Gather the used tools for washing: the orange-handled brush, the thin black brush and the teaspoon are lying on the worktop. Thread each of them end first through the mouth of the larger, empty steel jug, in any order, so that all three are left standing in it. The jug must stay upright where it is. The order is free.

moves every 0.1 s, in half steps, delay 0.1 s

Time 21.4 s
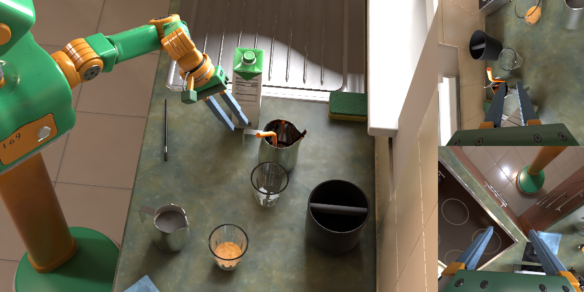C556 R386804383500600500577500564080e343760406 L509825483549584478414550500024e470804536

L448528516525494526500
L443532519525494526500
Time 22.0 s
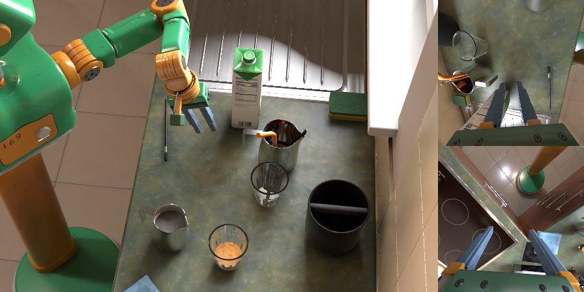C556 R386804383500600500577500564080e344760407 L489837489524597508403523504024e472790534

L417554529525492528500
L415560530525490528500
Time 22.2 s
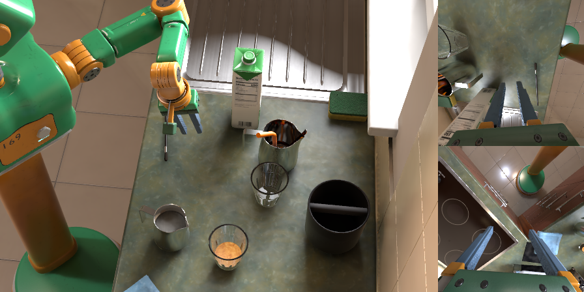C556 R386804383500600500577500564080e344760407 L480843493514597518401514503024e473787532

L425556527520490523500
L441548520511494517500
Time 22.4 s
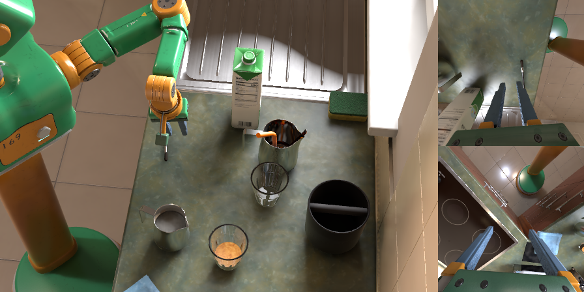C556 R386804383500600500577500564080e344760407 L472849496505596527400505500024e474784530

L464534511505496511500
L483516505
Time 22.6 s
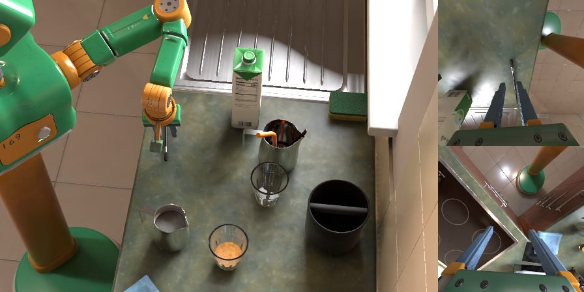C556 R386804383500600500577500564080e344760407 L468853497501595530400501498024e474783528

hold
hold
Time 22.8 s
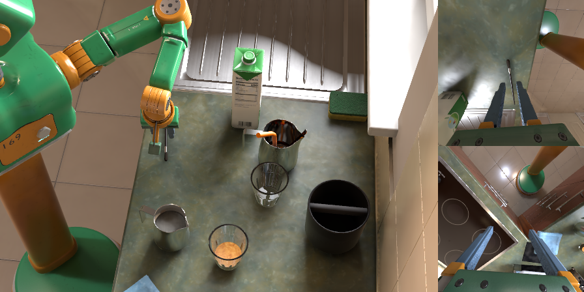C556 R386804383500600500577500564080e344760407 L468854497500595530400501498024e474784528

hold
hold
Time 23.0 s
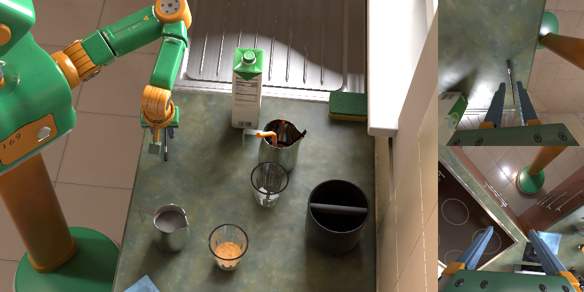C556 R386804383500600500577500564080e344760407 L468854497500596530400501498024e474784528

hold
L500500500
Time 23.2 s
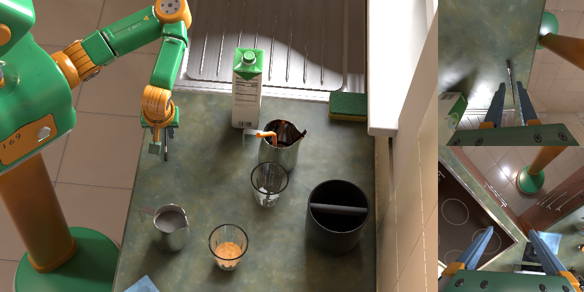C556 R386804383500600500577500564080e344760407 L468854497500596530400500498024e474784528

hold
hold
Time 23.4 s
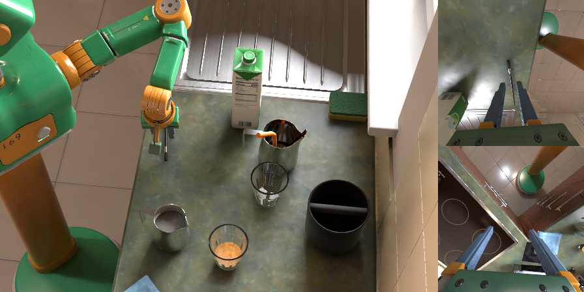C556 R386804383500600500577500564080e344760407 L468854497500596529400500498024e474784528

hold
L500522500500498500500
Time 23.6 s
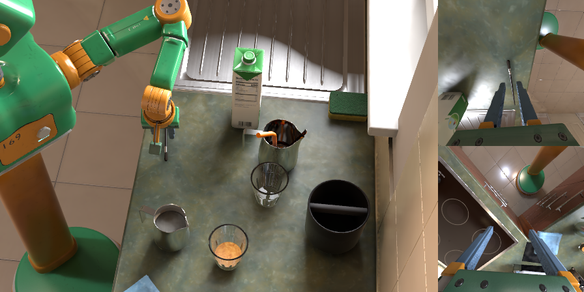C556 R386804383500600500577500564080e344760407 L468854497500596529400500498024e474784528

L502544499500496500500
L502544499500496500500
